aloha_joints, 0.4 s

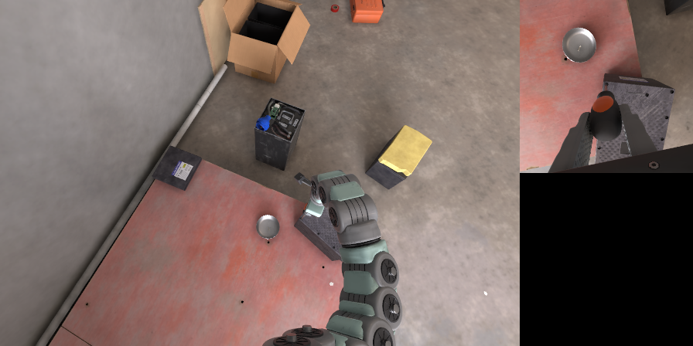R joints 25 1 30 26 61 -33 -53, 387 -283 398, 0 0 -100, 64 -76 0, 34. Torso joints 95. Base. Head -26 69. Camera 270 -24 1288, 33 -16 -93, -43 -90 0
[0.432, 0.015, 0.524, 0.453, 1.070, -0.578, -0.921, 0.31, 0.095, 0.000, 0.000, 0.000, -0.449, 1.198]

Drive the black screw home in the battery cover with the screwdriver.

[0.414, 0.016, 0.533, 0.450, 1.085, -0.576, -1.754, 0.22, 0.094, 0.000, 0.000, 0.000, -0.449, 1.198]
